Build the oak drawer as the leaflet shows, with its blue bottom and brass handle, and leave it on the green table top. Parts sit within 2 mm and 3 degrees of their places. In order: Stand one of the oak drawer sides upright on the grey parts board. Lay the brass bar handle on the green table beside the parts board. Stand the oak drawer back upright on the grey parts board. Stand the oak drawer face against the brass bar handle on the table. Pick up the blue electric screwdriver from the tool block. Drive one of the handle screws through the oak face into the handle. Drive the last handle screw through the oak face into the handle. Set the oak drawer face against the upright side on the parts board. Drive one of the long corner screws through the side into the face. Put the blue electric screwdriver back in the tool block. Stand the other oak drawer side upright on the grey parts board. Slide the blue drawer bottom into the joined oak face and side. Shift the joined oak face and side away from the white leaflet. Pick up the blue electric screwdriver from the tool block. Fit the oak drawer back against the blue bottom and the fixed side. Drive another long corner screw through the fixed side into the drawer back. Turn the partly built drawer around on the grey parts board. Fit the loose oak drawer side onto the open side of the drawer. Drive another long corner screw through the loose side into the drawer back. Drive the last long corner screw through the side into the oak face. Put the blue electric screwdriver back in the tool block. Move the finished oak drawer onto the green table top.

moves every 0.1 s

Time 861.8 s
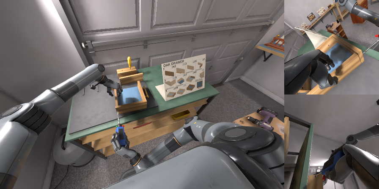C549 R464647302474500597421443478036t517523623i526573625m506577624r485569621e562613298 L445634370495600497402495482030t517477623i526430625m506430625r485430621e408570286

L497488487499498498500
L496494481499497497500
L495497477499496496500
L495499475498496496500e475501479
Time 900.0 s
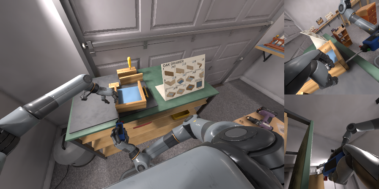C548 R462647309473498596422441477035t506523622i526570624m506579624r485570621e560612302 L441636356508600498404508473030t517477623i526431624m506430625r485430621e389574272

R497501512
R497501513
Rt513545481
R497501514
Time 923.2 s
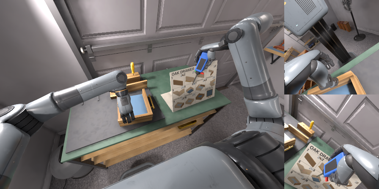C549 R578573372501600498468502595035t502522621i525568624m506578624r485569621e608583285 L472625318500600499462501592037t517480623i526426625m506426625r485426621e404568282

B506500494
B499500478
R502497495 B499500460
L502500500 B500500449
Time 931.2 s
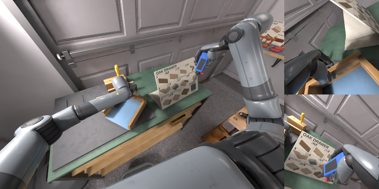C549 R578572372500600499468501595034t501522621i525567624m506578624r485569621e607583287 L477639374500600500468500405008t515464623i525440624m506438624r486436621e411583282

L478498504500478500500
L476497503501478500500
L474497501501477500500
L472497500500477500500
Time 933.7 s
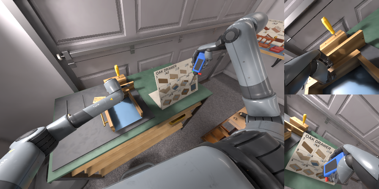C549 R573572372499600496466504594034t501522621i525567624m506578624r485569621e607583288 L446639371500600500553500415010t516465623i525439624m506438625r486437621e407590275

R455497496493496502500e501483514 Lt500501500i500499500m500499500r500499500
R445497496492496502500e502474517 Lt500501500i500498500m500498500r500498500
R439498496492495503500e496474523 Lt500501500i500498500m500498500r500498500
R437499496493495502500e489481527 L500497499t501505500i500495500m500495500r500495500
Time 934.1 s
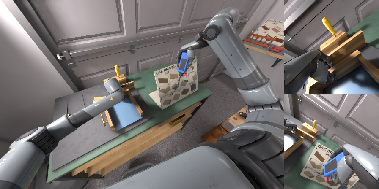C549 R552572370497599485460513591034t501522621i525567624m506578624r485569621e606573296 L446638371500600500553500415014t516467624i525437624m506436625r486435621e407590275

R437499497493495502500 L499495500t501512500i501490500m500491500r499490500
R436499498494495501500 L499488500500501500500t501512500i501490500m500491500
R436500498495495501500 L497481499500502500500t500508500i501494500m500495500r500495500e492491501
R436500498497495501500 L490477499499506499500i500499500r500500499
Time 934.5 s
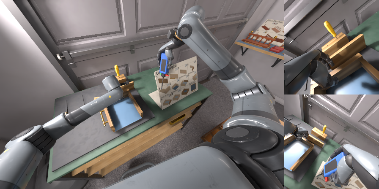C549 R522573369498597474453522585034t501522621i525567624m506578624r485569621e597568310 L445632371500600500551500414036t517479624i526426624m506426625r485426621e405588275

R434501498498495500500 L481477499499511498500r500501500
R434502498499495499500 L471483497499517496500
R433503499500495499500 L462489495499521495500
R432503499501494499500 L457493492500523495500
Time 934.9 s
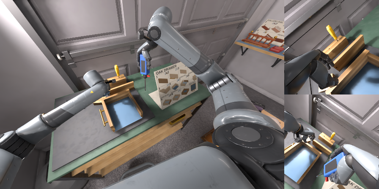C549 R495574368502596472447525581034t501522621i525567624m506578624r485569621e579568324 L432625369506600498527497404036t517480624i526427624m506426625r485427621e394584269

R433504499501494499500 L456495490501523496500e468486470
R434506499503494499500 L457498487501522496500e471485470
R434508500504495499500 L458501485502521497500e476487471
R435509500505495500500 L458504483502519498500e480488472
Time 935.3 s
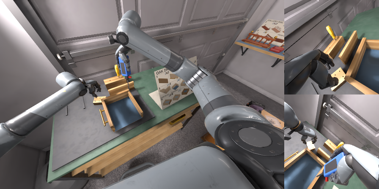C549 R467578369507597475441524577034t501522621i525567624m506578624r485569621e557566332 L414625364509600498494498400036t517480624i526427624m506426625r485427621e382578256

R434510500506494500500 L459506481502518500500e484489475
R435512499507494500500 L462509481503517501500e487490479
R436513499508494501500 L465511482503517503500
R438515500508494503500 L468512483502517504500
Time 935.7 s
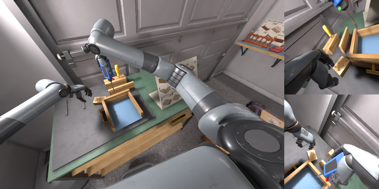C549 R440583369508598484435517574034t501522621i525567624m506578624r485569621e536563333 L399629356506600500469502405036t517480624i526427624m506426625r485427621e377574247

R438516500509493504500 L470513485501516505500
R439518499510493504500 L476512488501514504500
R442519499510494505500 L483509491500511503500
R451520498509495505500 L490505494500506503500
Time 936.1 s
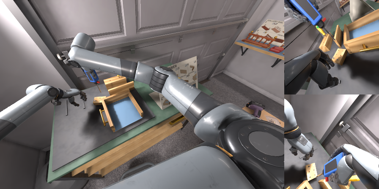C549 R415592369504600496428505569034t501522621i525567624m506578624r485569621e517563327 L389634351501600500452501412036t517480624i526427624m506426625r485427621e376573244

R463520498507496505500 L496502497500503502500
R477518499505497504500 L499500499
R489515500503498503500
R496511500
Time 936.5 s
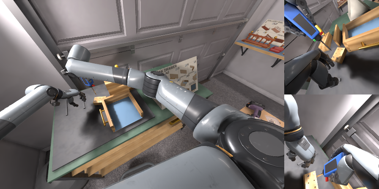C549 R406600370500600502425498566034t501522621i525567624m506578624r485569621e510565323 L388634351500600500451500413036t517480624i526427624m506426625r485427621e375573244

R499507499
R500503499501500500500
hold
hold
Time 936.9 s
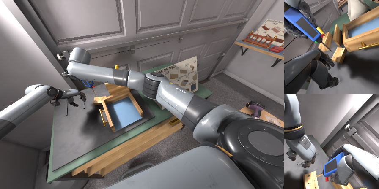C549 R406601369499600503425498566034t501522621i525567624m506578624r485569621e510566323 L388634351500600500451500413036t517480624i526427624m506426625r485427621e375573244

hold
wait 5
R499501499
R497503499
R494506500
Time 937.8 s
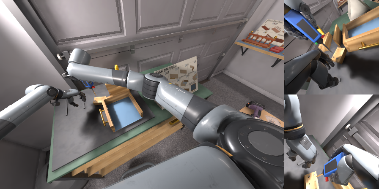C549 R405603369500600503425498566034t501522621i525567624m506578624r485569621e509567322 L388634351500600500451500413036t517480624i526427624m506426625r485427621e375573244

R492508500
R492509499
R494508500
R497506500
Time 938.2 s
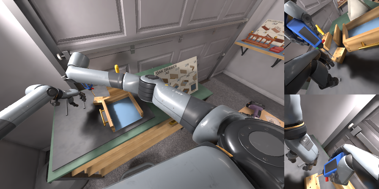C549 R402607370500600503425498566034t501522621i525567624m506578624r485569621e505567320 L388634351500600500451500413036t517480624i526427624m506426625r485427621e376573244

R500505500t515544483m500484495
R500504499
R500503499
hold
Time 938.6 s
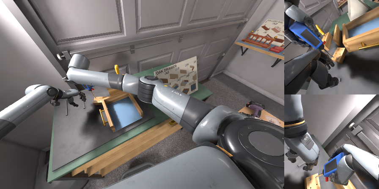C549 R401609370499600503425497566035t502522621i525567624m506578624r485568621e504568319 L388634351500600500451500413036t517480624i526427624m506426625r485427621e375573244

R500502500
R500502500
hold
R501502500
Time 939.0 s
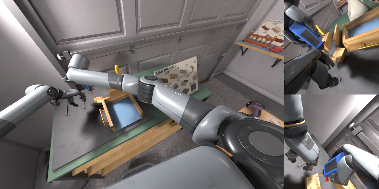C549 R401609370499600503425497566034t502522621i525567624m506578624r485568621e504568319 L388634351500600500451500413036t517480624i526427624m506426625r485427621e375573244

R502502500
R502502501
R501502502
R500502501
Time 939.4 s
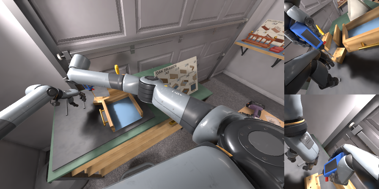C549 R402609370499600503425498566035t502522621i525567624m506578624r485568621e505568319 L388634351500600500451500413036t517480624i526427624m506426625r485427621e375573244

hold
R500500499
hold
hold
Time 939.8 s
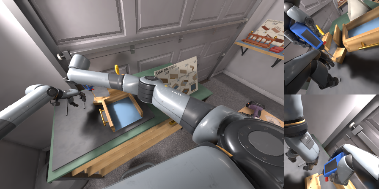C549 R402609370500600503425498566035t502522621i525567624m506578624r485568621e504568319 L388634351500600500451500413036t517480624i526427624m506426625r485427621e375573244

hold
hold
hold
hold
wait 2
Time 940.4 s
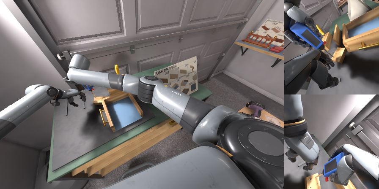C549 R402609370500600503425498566035t502522621i525567624m506578624r485568621e505568319 L388634351500600500451500413036t517480624i526427624m506426625r485427621e375573244

R500501500
R500502500
hold
R500503500
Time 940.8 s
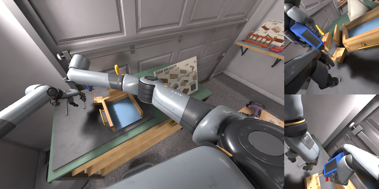C549 R401609370499600503425497566035t502522621i525567624m506578624r485568621e504568319 L388634351500600500451500413036t517480624i526427624m506426625r485427621e375573244

hold
R501502500
R501500500
R500497500
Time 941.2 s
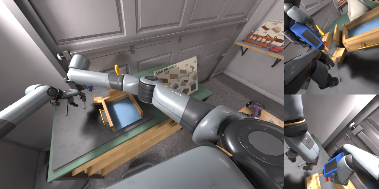C549 R401609370499600503425497566034t502522621i525567624m506578624r485568621e505568319 L388634351500600500451500413036t517480624i526427624m506426625r485427621e375573244

R500491500
R500484500e500490504
R500476499
R501471498
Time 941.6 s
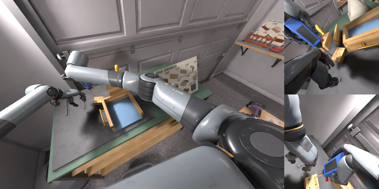C549 R402604369500600503425498566035t502522621i525568624m506578624r485568621e505565320 L388634351500600500451500413036t517480624i526427624m506426625r485427621e376573244

R502469496
R503471496
R502481497
hold
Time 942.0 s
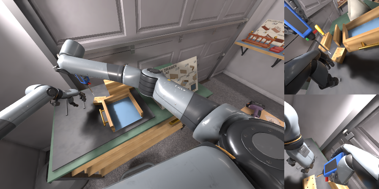C549 R402593368499600503425498566035t502522621i525568624m506578624r485568621e506561322 L388634351500600500451500413036t517480624i526427624m506426625r485427621e375573244

Rt513544483i498476490
hold
R500499499
hold
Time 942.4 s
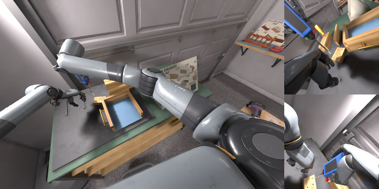C549 R402593368500600503425498566034t501522621i525567624m506578624r485568621e506561322 L388634351500600500451500413036t517480624i526427624m506426625r485427621e375573244

hold
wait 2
R501495500 Lt500502500i500498500m500498500r500498500
R502491499501500500500
R505489499505500501500
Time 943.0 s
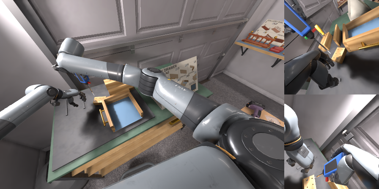C549 R403592368499600503425497566034t501522621i525567624m506578624r485568621e506560322 L388634351500600500451500413039t517481624i526426624m506425625r485425621e376573244

R510489499509499501500
R518492498516498501500
R524497496521497501500
R531501494525496502500e545518514
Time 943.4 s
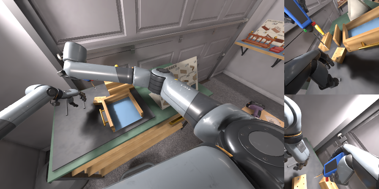C549 R408588368498598521424485563034t501522621i525567624m506578624r485568621e518565327 L388634351500600500451500413040t517481624i526425624m506425625r485425621e376573244

R535503492526496502500e548517511 L502499500
R538504489526496502500e549518507 L505498504497497498500
R540505486525495502500e549518503 L510496509494494496500
R541505485524495502500e550515500 L518492517490490494500
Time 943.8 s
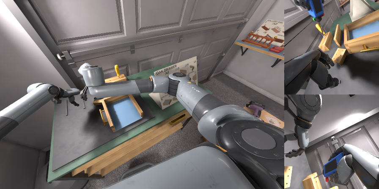C549 R425589365491580560422457545034t501522621i525567624m506578624r485568621e539573330 L390633353503600496455498411040t517481624i526425624m506425625r485425621e377573247

R543506484523495503500e549513496 L526489524487487493500
R544506482522495503500e550512492 L532486530486483494500
R545507480521496502500e549510489 L536485532485481496500
R545507478520496502500e547506487 L538485532487480499500
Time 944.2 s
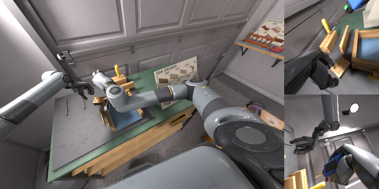C549 R443591358483555581422442523034t501522621i525567624m506578624r485568621e560578327 L403629364516596477476482405040t517482624i526425624m506425625r485425621e384571264

R545508476519495502500e547503484 L539486531491480502500
R545508475517495502500e547500481 L541487530494480505500
R545509474516496503500e544496480 L543489530497480507500
R545511472515496503500e541493479 L544492529501481509500
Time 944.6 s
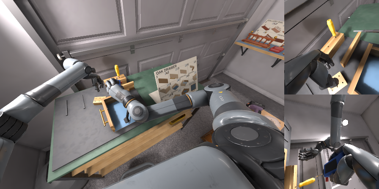C549 R462594348475532591424436501034t501522621i525567624m506578624r485568621e580578320 L420623378518594472506471405040t517482624i526425624m506425625r485425621e397568279

R546513471515496502500e538489479 L545494528504482510500
R546514470514496502500 L547497526508483511500
R546515468512496502500 L547501525511484511500
R546517466511496502500 L544506522512486510500
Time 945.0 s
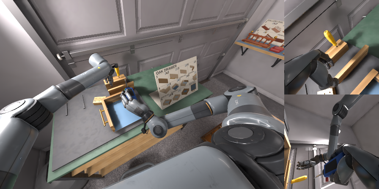C549 R481599334468512594427434483034t501522621i525567624m506578624r485568621e595573310 L439622390509598485535482408040t517482624i526425624m506424625r485425621e412567289

R546520464511496501500 L539508518512488509500
R544523463510496501500 L529511513510492506500
R543525461508496501500e514495484 L518512508507495504500
R542528459507496500500e510500485 L508510504504498502500
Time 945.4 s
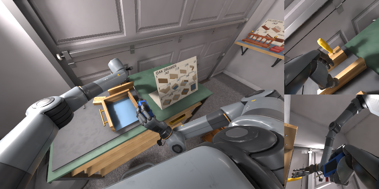C549 R500608318462498592430436469034t501522621i525567624m506578624r485568621e604569301 L451626397501600499548498412040t517482624i526425624m506424625r485425621e425570293

R540532459506496499500e507506486 L502506501
R537535458504496499500e504513487
R534538457503496498500e502518487
R531541457502497497500e499524487
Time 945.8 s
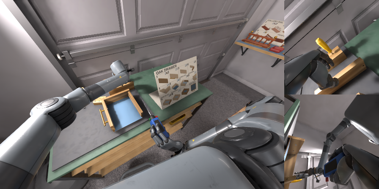C549 R516622300456492589431439461034t501522621i525567624m506578624r485568621e607573296 L452628398500600500548500412040t517482624i526425624m506424625r485425621e426570293

R527544458500497497500
R521543462499497497500t515545483
R516539468499497496500
R511530476498498496500
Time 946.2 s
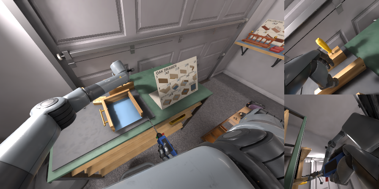C549 R525640284451495587431442457034t501522621i525567624m506578624r486568621e605585290 L452628398500600500548500412040t517482624i526425624m506424625r485425621e426570293

R507520484498499497500
R503510493
hold
R499500500
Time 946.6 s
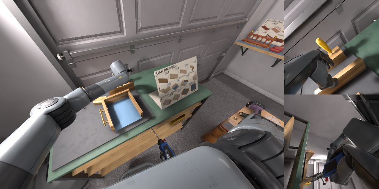C549 R527646280450497587430443458034t501521621i525567624m506578624r486568621e604588288 L452628398500600500548500412040t517482624i526425624m506424625r485425621e426570293

hold
hold
hold
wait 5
L500502499500499500500t500495500i500504500m500505500r500505500
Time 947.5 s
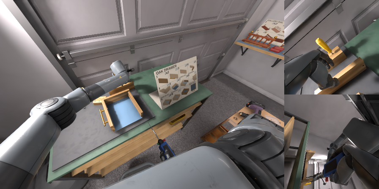C549 R527646280450498587430443458034t501522621i525567624m506578624r486568621e604588288 L452628397500600500548500412040t517482624i526425624m506424625r485425621e426570293

L500504499
L500508498t500498499i500500501m500501499
L500511498500499500500t501491498i500504499m500502499
L500515498t500499500i500502500m500501500
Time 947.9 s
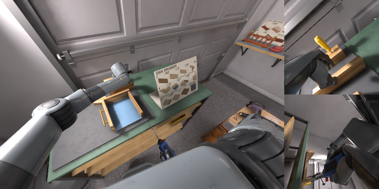C549 R527646280450498587430443458034t501522621i525567624m506578624r486568621e604588288 L452630397500600500549500413033t517477623i526428625m506428624r485429621e427572293

L500517498501499500500t500495500i500504499m500503500
L501518498t501489498i499507499m500505499
L500516499t500502500i500499500m500501500
L500512500e504501500
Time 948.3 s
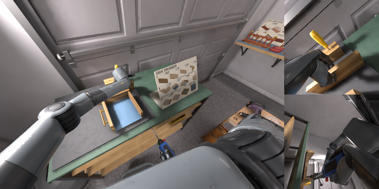C549 R527646280450498587430443458034t501522621i525567624m506578624r486568621e604588288 L453638396500600501550500413018t518468622i525434624m506432624r485430621e429575292

L499508500m500498501
L500503500
Lm500499500
hold
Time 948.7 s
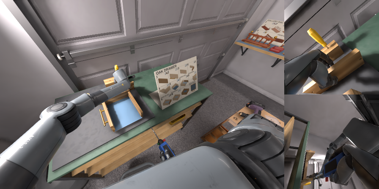C549 R527646280450498587430443458034t501522621i525567624m506578624r486568621e604589288 L452641396500600501550501413029t517476623i526430624m506431625r485430621e429575292

hold
Lt500496500i500504500m500505500r500505500
hold
Lm500505500r500506500
Lt500497500i500504500m500505500r500506500
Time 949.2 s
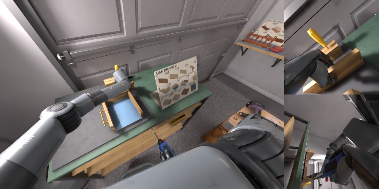C549 R527646280450498587430443458034t501522621i525567624m506578624r486568621e604589288 L453640396500600501550501413021t517472623i525434624m506435625r486435621e429575292

Li500504500m500505500r500506500
Lt500497500i500504500m500505500r501506500
Li500504500m500505500r501506500
Lt500497500i500504500m500505500r501506500
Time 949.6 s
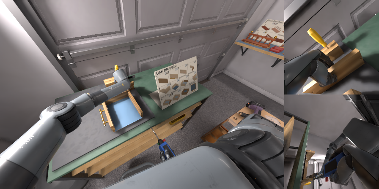C549 R527646280450498587430443458034t501522621i525567624m506578624r486568621e604589288 L452640396500600501550501413014t517471623i525439624m506441625r486442622e429575292

Lt500502500i500504500m500501500r500500499
Li500504500r500499499
Li500504500
Li500504500
